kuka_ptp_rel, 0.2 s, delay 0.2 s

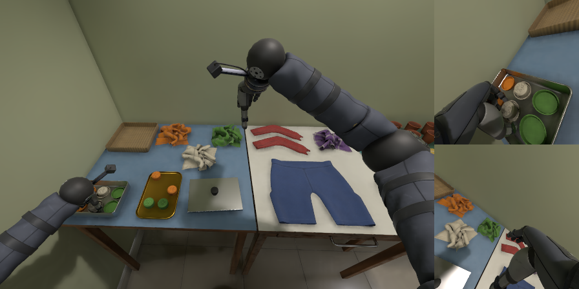R joints 82 24 -61 95 50 -98 57, 606 -76 323, 0 0 -100, 100 0 0, 96, tips 15 -12 123, 21 106 124, 4 106 125, -13 107 122, -28 104 102. L joints 3 54 -15 110 16 -89 84, 452 456 27, 0 0 -100, -50 -86 1, 29, tips 15 -16 125, 15 -78 126, 6 -43 74, -10 -40 65, -22 -38 59. Torso joints 717. Base. Head 0 43. Camera 133 1 634, 73 1 -68, 1 -100 0

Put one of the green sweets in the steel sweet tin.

L: PTP_REL {A1 0.87, A2 1.07, A3 1.42, A4 2.64, A5 1.79, A6 -2.87, A7 -0.65}
L: GRIP(29.3)
L: SET_ring({ring_x 0.0, ring_y -0.1, ring_z 1.2})
